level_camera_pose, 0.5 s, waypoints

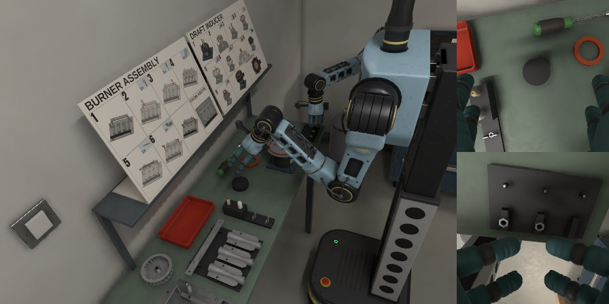R 298 826 1164, 7 100 -3, 34 0 94, 20, tips 19 -18 109, 19 18 109, -19 18 109, -19 -18 109. L -29 691 836, -38 87 33, 65 0 76, 112, tips 19 66 131, 19 -66 131, -19 -66 131, -19 66 132. Base. Camera 876, -8 62 78, 99 13 0
R575707541507600497534500594020t500500500i500500500m500500500r500500500 L493673459462587533565500576112t500500500i500500500m500500500r500500500 B500500500

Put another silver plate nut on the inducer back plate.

R576711542507600497545500589020
